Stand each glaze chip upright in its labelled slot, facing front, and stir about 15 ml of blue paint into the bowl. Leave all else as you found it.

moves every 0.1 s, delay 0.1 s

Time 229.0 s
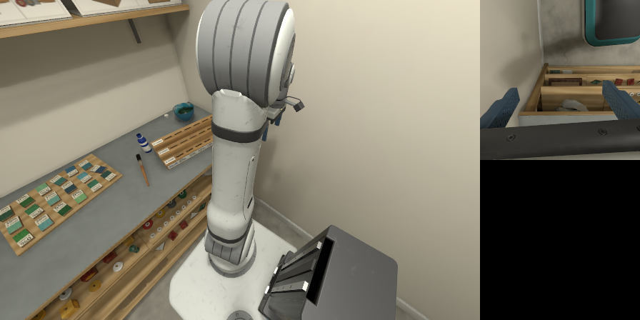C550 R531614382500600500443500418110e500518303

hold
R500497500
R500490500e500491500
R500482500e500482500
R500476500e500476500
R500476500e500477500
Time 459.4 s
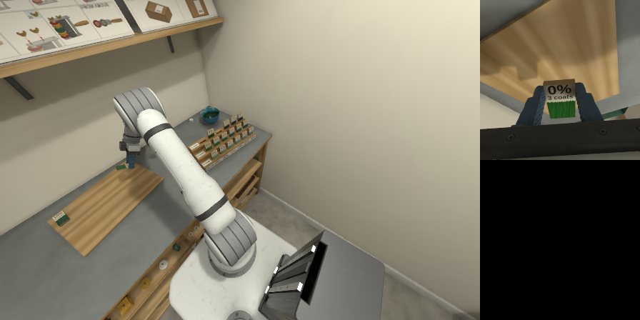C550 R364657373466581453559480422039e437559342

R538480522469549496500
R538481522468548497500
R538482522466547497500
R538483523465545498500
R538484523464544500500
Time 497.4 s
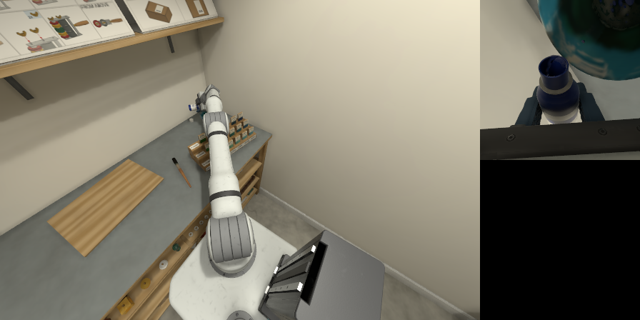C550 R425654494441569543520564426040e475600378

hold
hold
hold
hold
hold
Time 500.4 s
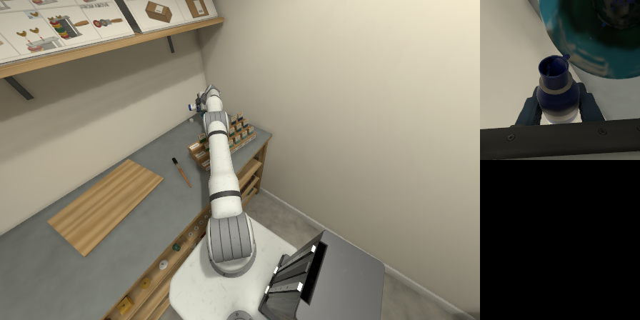C550 R425654494440568543519564426040e475599378

hold
hold
hold
R500499500
hold
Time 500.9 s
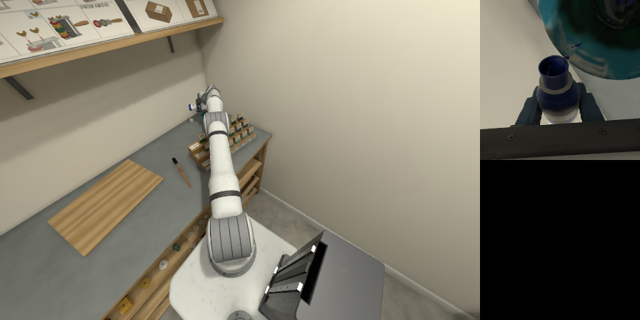C550 R425654494440567543518564426040e475600378

hold
hold
hold
hold
hold
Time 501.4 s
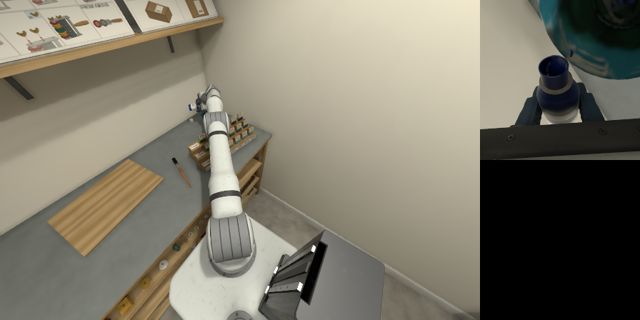C550 R425654494440567543518564426040e475600378

hold
hold
hold
hold
hold
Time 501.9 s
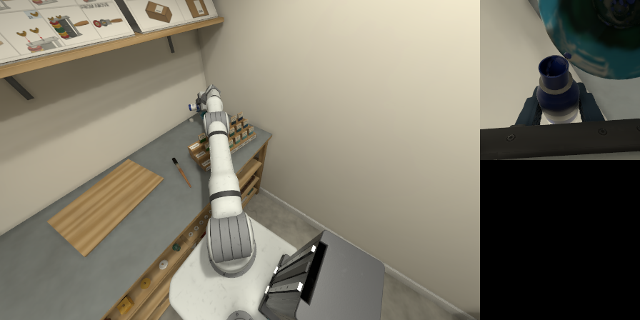C550 R425654494440567543518564426040e475600378

hold
hold
hold
hold
hold
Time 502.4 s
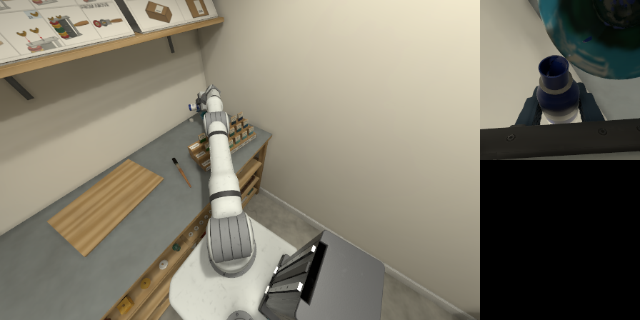C550 R425654494440567543518564426040e475600378

hold
hold
hold
hold
hold
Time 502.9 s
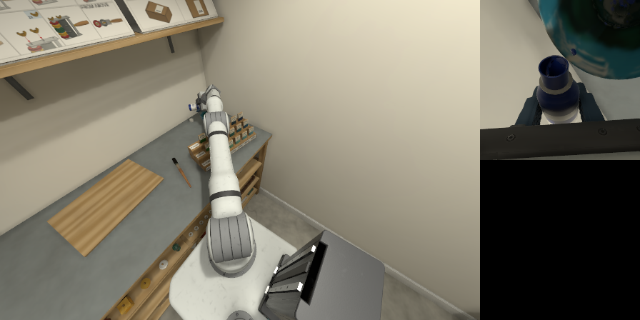C550 R425654494440567543518564426040e475600378

hold
hold
hold
R501500499501500497500
R501500500502500493500
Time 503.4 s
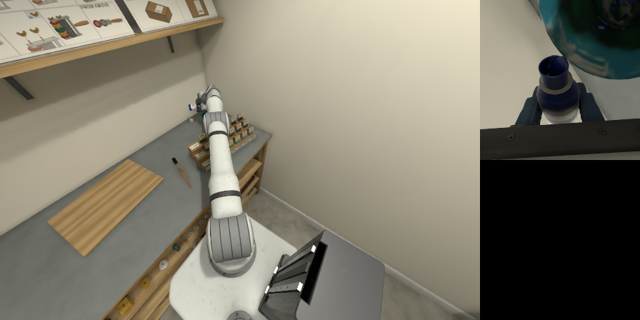C550 R425654494440567543518564426040e475600378

R501500500502500490500
R501501500502500490500
R502500500502500491500
R502500500502500493500
R501499500501500495500
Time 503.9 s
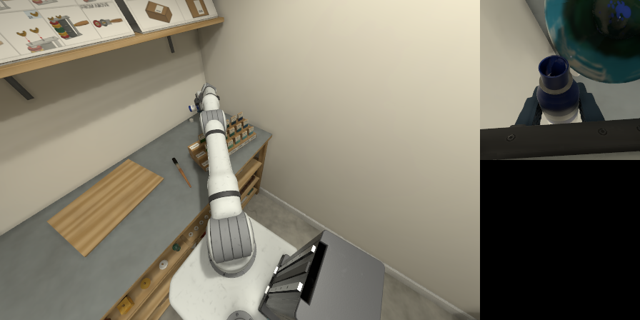C550 R426654494451574546529563428040e473597377

hold
hold
hold
hold
hold
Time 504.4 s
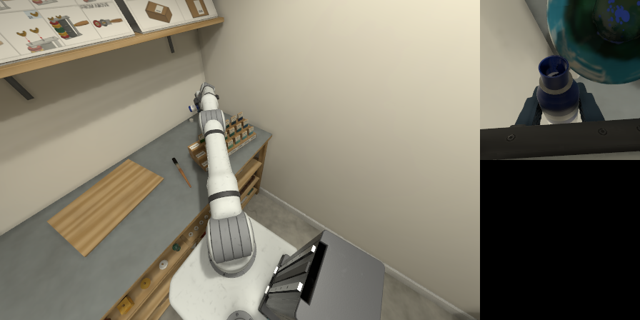C550 R426654494453576546531563428040e472597377

hold
hold
hold
hold
hold
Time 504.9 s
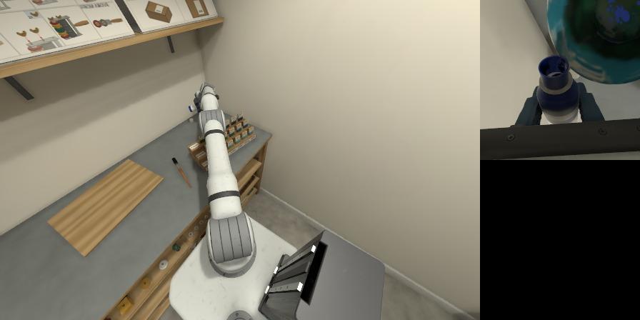C550 R426654494453575546531563428040e472597377

hold
hold
hold
hold
hold
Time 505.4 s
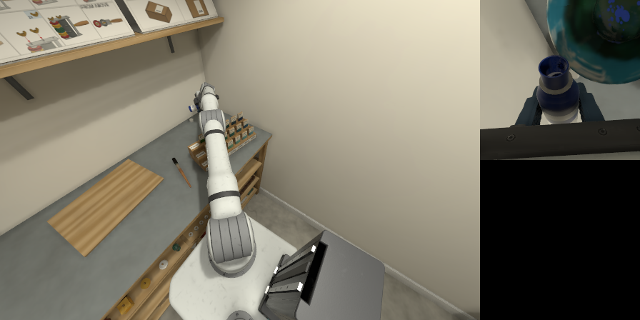C550 R426654494453575546531563428040e472597377

hold
hold
hold
hold
hold
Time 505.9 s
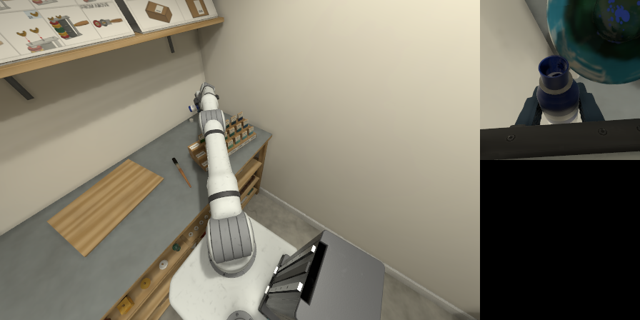C550 R426654494453575546531563428040e472597377

hold
hold
hold
hold
hold
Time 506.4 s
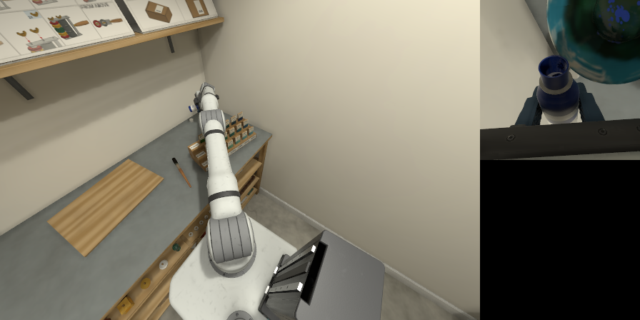C550 R426654494453575546531563428040e472597377

hold
hold
hold
hold
hold
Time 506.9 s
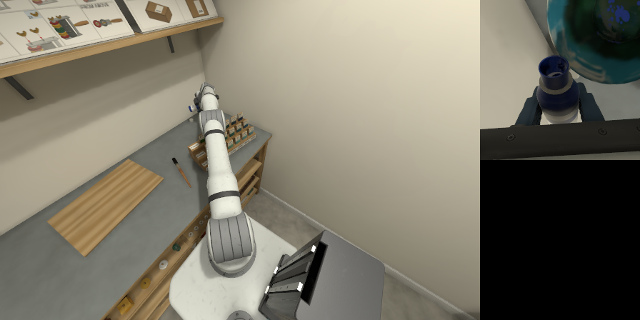C550 R426654494453575546531563428040e472597377

hold
hold
hold
hold
hold
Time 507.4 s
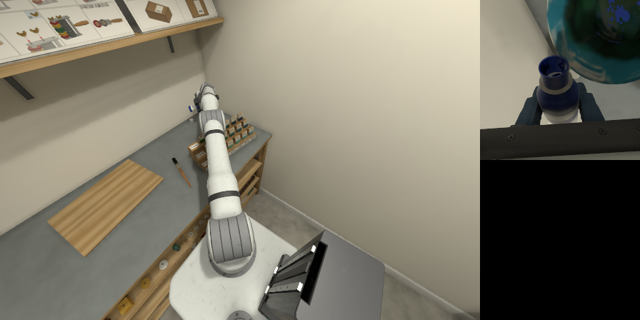C550 R426654494453575546531563428040e472597377

hold
hold
hold
hold
hold
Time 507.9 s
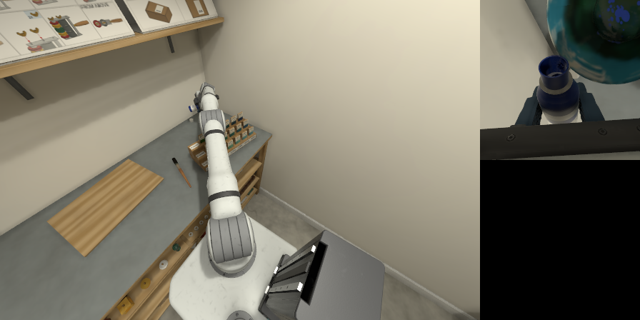C550 R426654494453575546531563428040e472597377

hold
hold
hold
hold
hold
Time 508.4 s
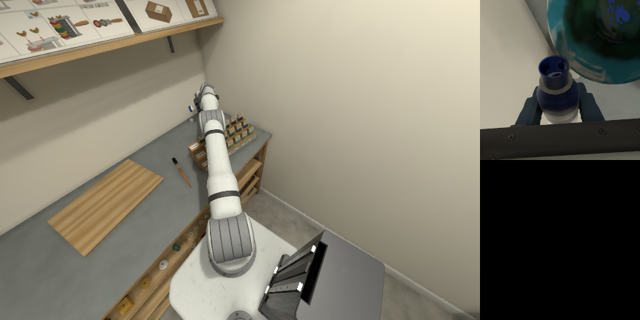C550 R426654494453575546531563428040e472597377

hold
hold
hold
hold
hold
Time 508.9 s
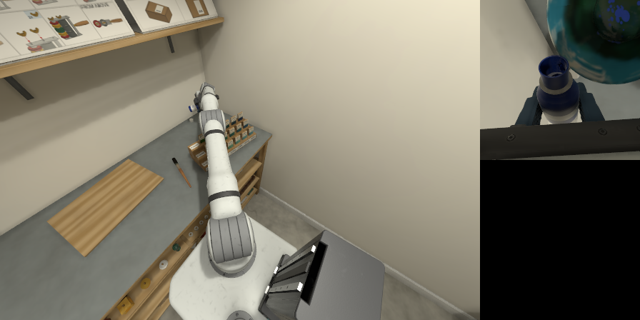C550 R426654494453575546531563428040e472597377

hold
R500501500502501493500
R500502500504501485500
R498502499506500475500
R499502498507500468500
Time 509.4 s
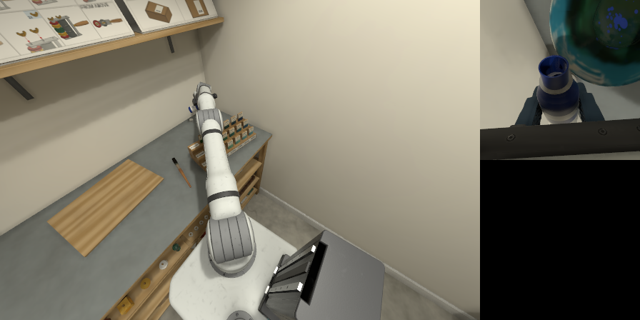C550 R426655494464579549539561430040e469596376

R499500496507502465500
R501497490508503464500
R501496477507506464500
R498495463506509465500
R495498451505512468500
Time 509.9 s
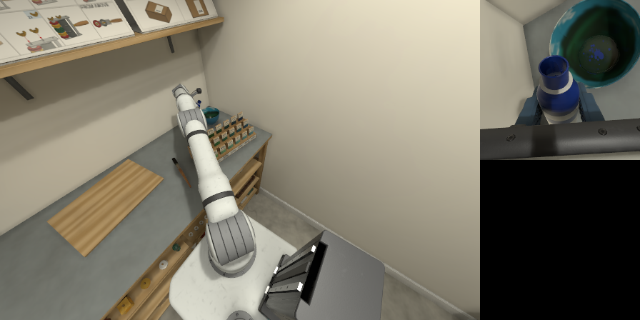C550 R426654488516579559566536434040e454593370

R493501443504514472500
R493503439502515476500
R492504437500515480500
R492507437499515483500
R492509437498515486500
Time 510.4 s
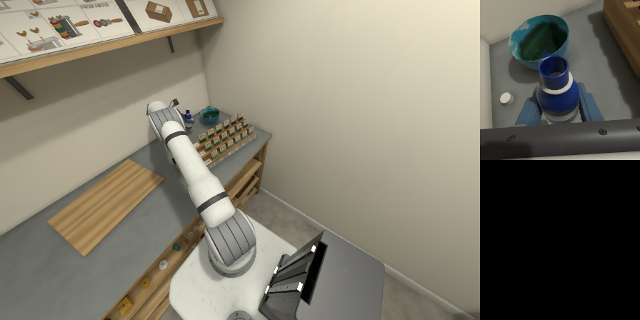C550 R422656459560560553559511420040e438585359

R491511437498515488500
R490514437498515491500
R490518440498515494500
R491520444498514497500
R493522457499510499500
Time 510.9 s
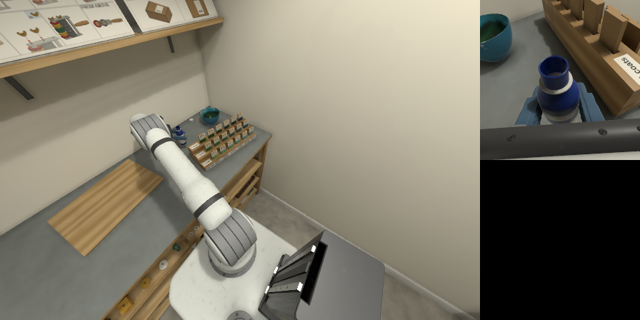C550 R417662428580550534539501408040e426586350

R496522470499507500500
R499520484
R500516494
R500510498
R500505499
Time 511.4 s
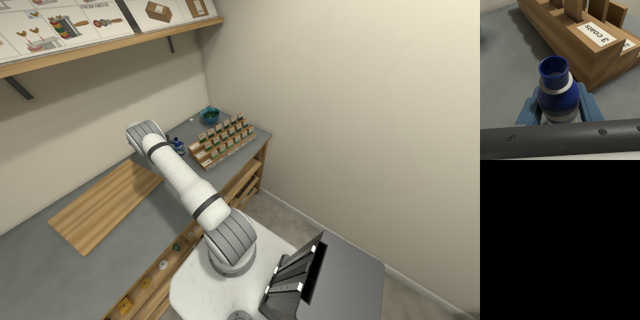C550 R415672418582550527531500405040e422590348

R500502500
hold
hold
hold
R500499499500501500516
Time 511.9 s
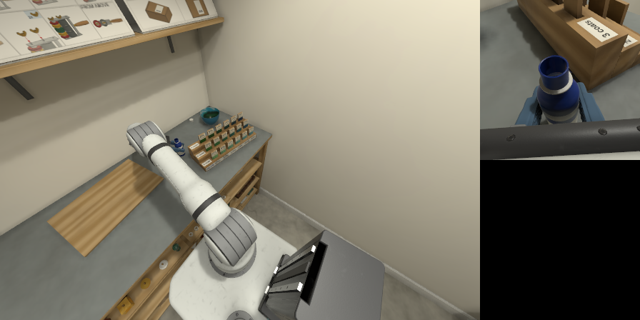C550 R415673418582550527531500405040e422592348

hold
R500500500500500500500
hold
hold
hold
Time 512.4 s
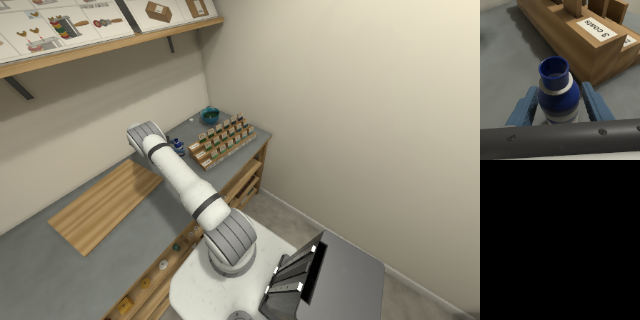C550 R415673418582550527531500405056e422592348

hold
hold
R498497499
R495493498
R487486495
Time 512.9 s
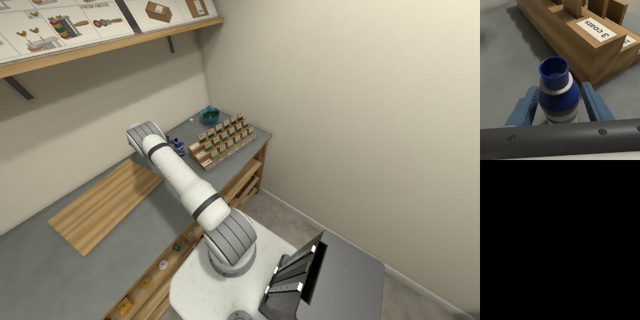C550 R415672418582550527531500405056e422592348

R477477492
R471468490
R472463489501501502500
R480464484504504508500
R491468478509509517500
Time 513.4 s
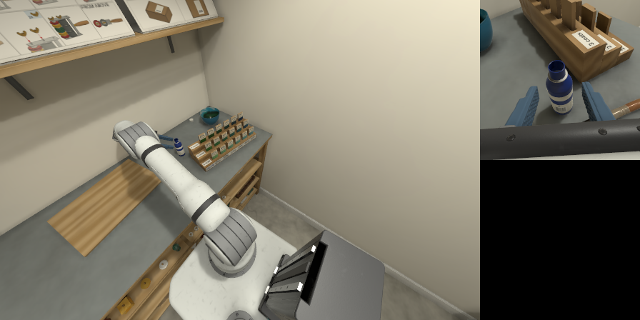C550 R403658413581552527530502405056e419589343

R502476472512514524500
R509486469513518529500
R513497468512521531500
R516504467510525533500
R518510466508528533500
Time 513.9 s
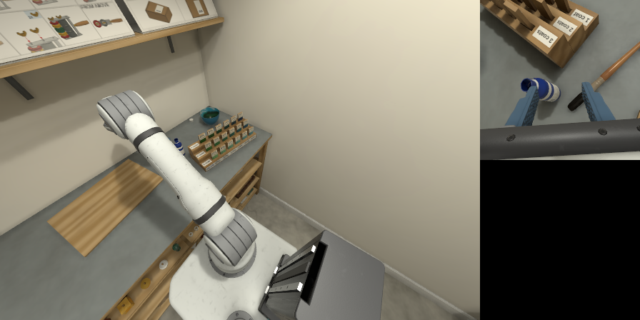C550 R405651398558579520495529404056e429560335

R520515466506531534500
R521524464503533534500
R523535463499535534500
R521542469496530528500
R515544480496521519500
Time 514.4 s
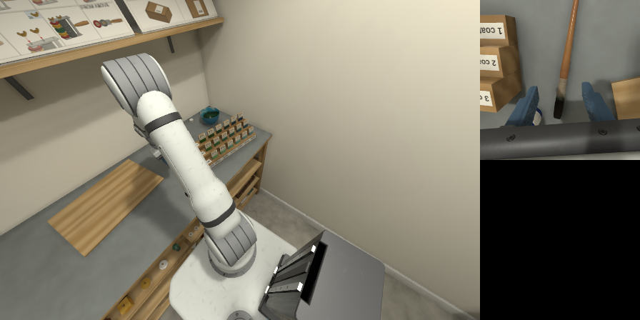C550 R416663380511599506431512429056e449538328

R507537490497511510500
R503525496499505504500
R501512499
hold
hold
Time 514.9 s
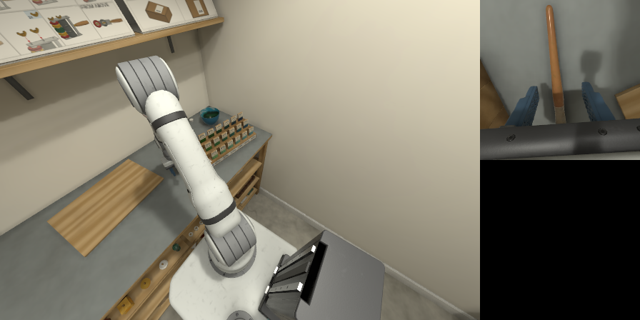C550 R419677376498600503420500440056e451541333

hold
R500501500500500500477
R501503500
R502505501
R502505501
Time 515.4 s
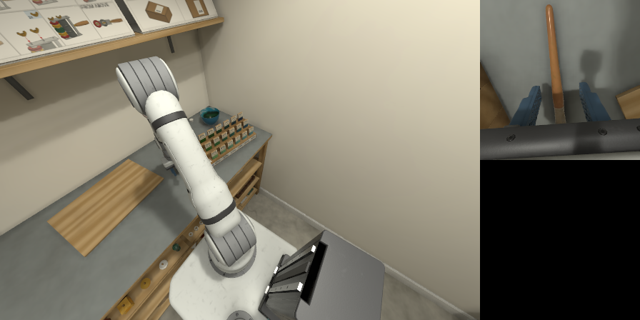C550 R419678376499600503420500440045e451541334

R502505501
R502505501
R502505501
R501505500
R500505500
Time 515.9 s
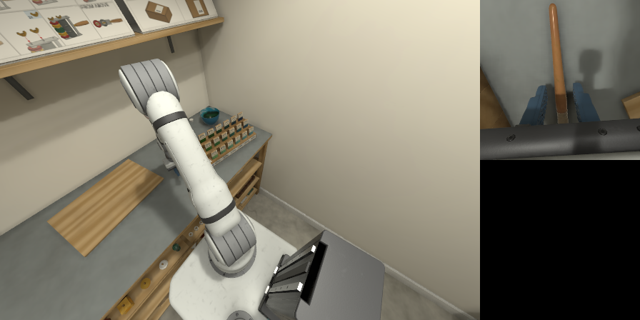C550 R420680377499600502420500440033e450543335

R500505500
R500505500
R500505500
R500505500
R500505500
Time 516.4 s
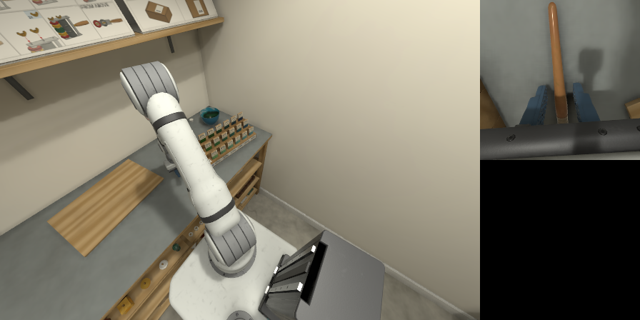C550 R420683377499600502420500440033e449544337

R500505500
R500505500
R500504500
hold
R500500500
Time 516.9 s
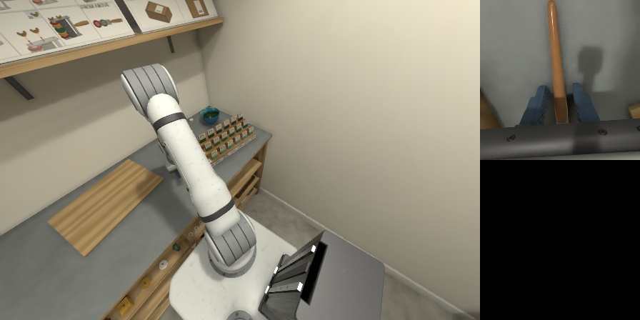C550 R420685377498600503420500440033e448546338

hold
hold
hold
hold
hold
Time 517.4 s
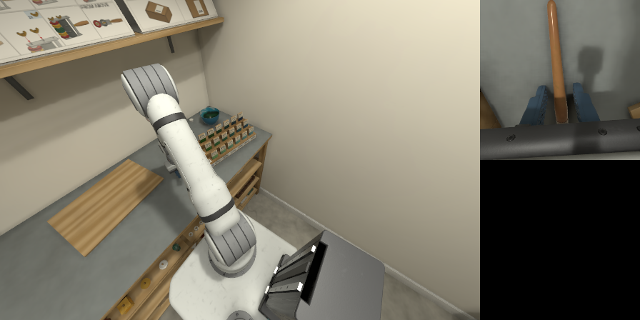C550 R420685377499600502420500440033e448546338

R500500500500500500467
hold
hold
hold
hold
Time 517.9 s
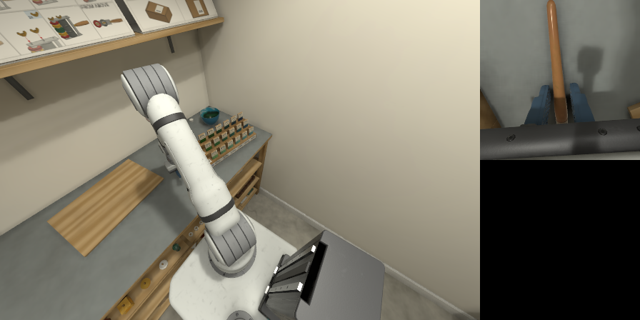C550 R420685377498600502420500440020e449546338

hold
hold
hold
hold
hold
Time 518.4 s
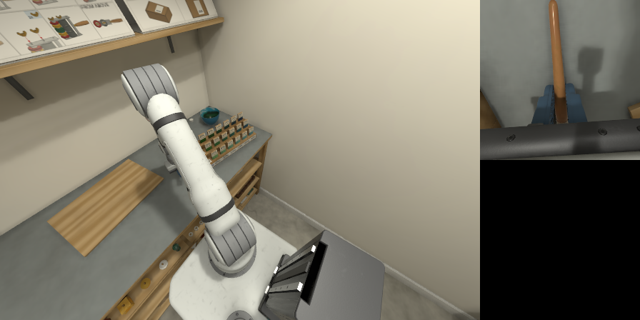C550 R420685377499600502420500440014e448546338

R500498500
R500494500
R500486500
R501471500
R503455504501498500500
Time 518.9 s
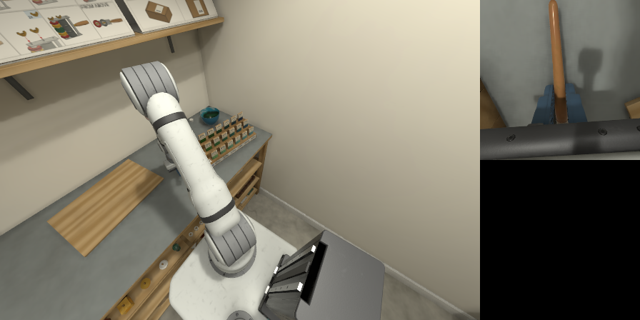C550 R420681377499600502420500440014e449544337

R508443513504494499500
R513437524508489497500
R519438538512483494500
R524441550515478491500
R528446560517474488500
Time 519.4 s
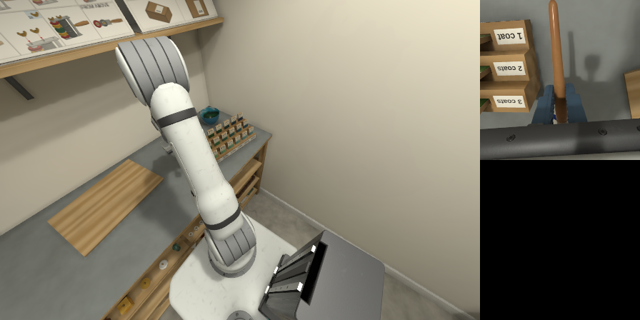C550 R426652389502599515433512427014e461531325

R529449567518472485500
R528452571519471482500
R526454574519471480500
R524456574519472477500
R521457573519473475500
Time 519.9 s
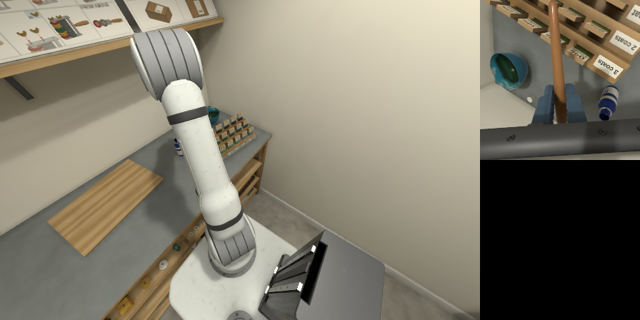C550 R440627423513587548483549415014e469528324

R518460570518474472500
R514462568517476470500
R511465565516478469500
R507468562516480467500
R504473559515482466500
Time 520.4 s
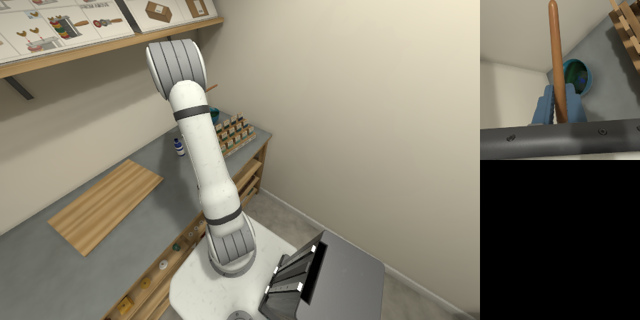C550 R448607457523559577546563438014e468534333

R501480556515484464500
R499488553514487463500
R497499550514490463500
R495514547513492463500
R494531541512494465500
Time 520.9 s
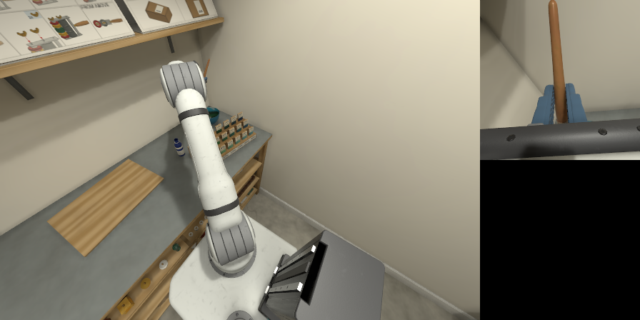C550 R449600485529522593589529465014e464548349

R495549531510497473500
R496562520507499482500
R497569509
R499566503501499497500
R500552500
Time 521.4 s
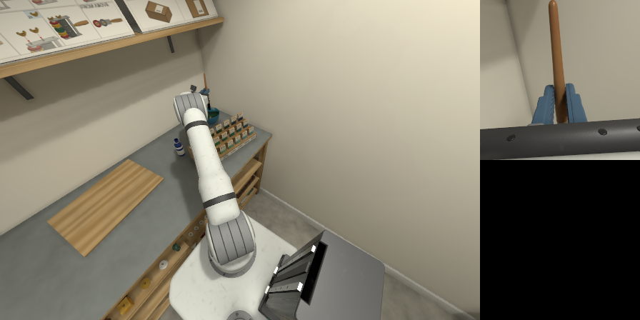C550 R447627496530500595595501470014e458576366

R501537499
R500522499
R499513499
R500506500
hold
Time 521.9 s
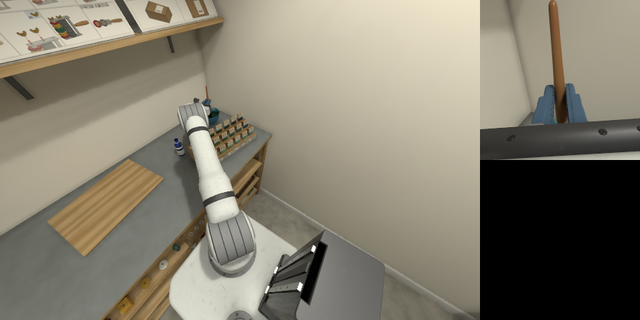C550 R447641496529500596596500471014e457587370

hold
hold
R500500500
R499503500
R499505500
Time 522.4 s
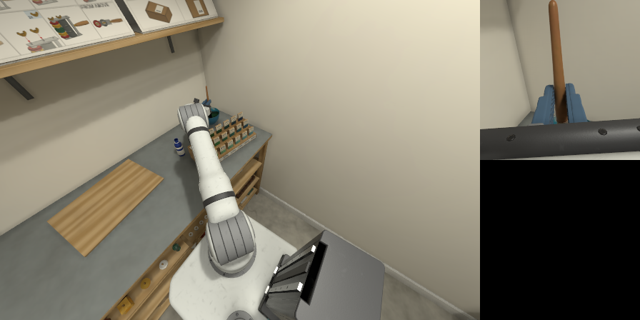C550 R447642496529500596596500471014e457587370

R500506499
R500505500
R500506500
R500506500
R500506500
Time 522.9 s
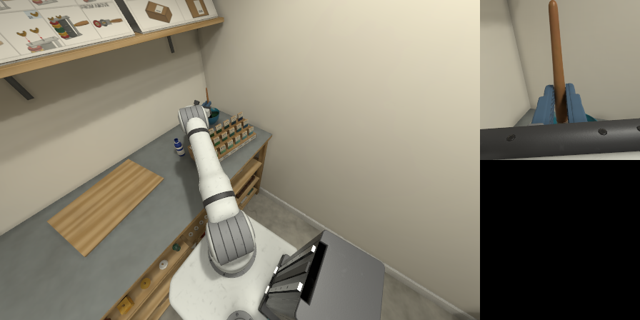C550 R447645496529500596596500471014e456589370

R500505500
R500506500
R500505499
hold
hold
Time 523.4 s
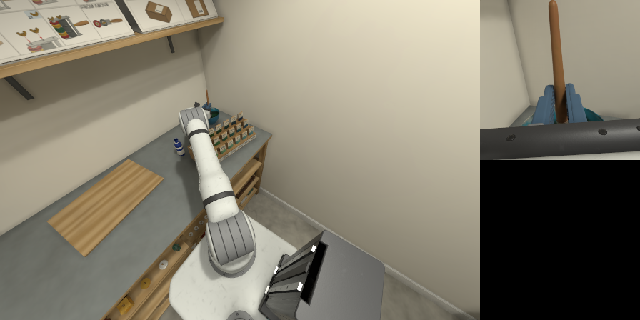C550 R446648496529500596596500471014e456592371

R501500500
hold
hold
R496499492
R494498484
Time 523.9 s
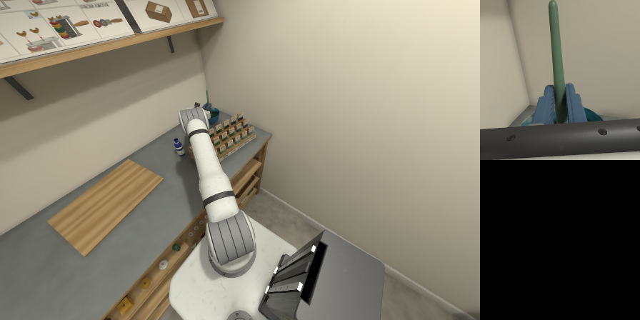C550 R447648496529500596596500471014e456592371

R499497484
R509498491
R512500504
R508500513
R498500519
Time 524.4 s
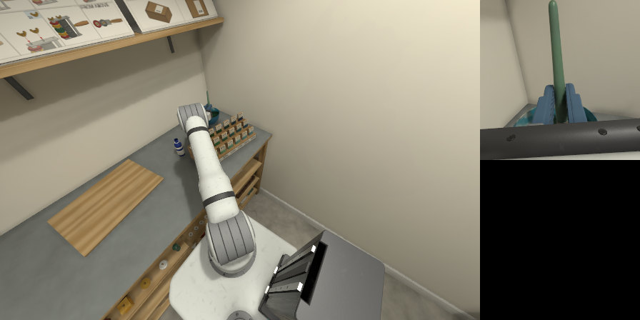C550 R448647493529500596596500471014e456587370

R489500519
R482500512
R480500503
R487499494
R497499488
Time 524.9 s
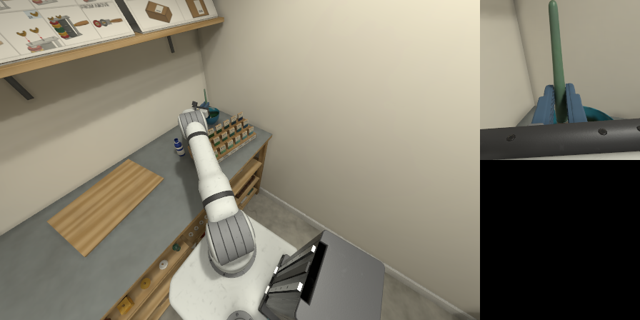C550 R442647498529500596596500471014e455595371

R510499489
R519499494
R523500504
R520500512
R511500516
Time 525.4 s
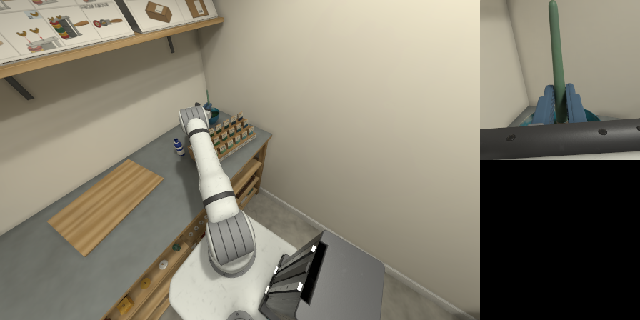C550 R448647496529500596596500471014e457591371

R500500515
R491500507
R486499497
R488499485
R494499478
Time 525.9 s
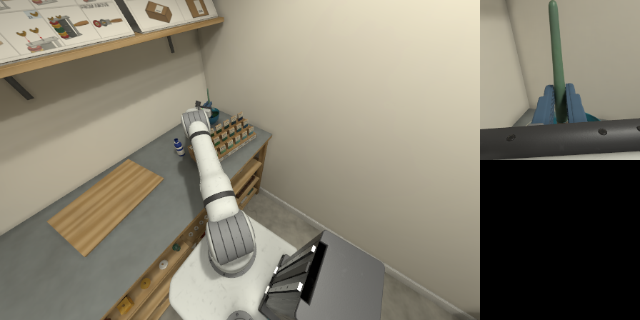C550 R446647500529500596596500471014e457595372

R505499478
R512499483
R515500494
R512500505
R502501513
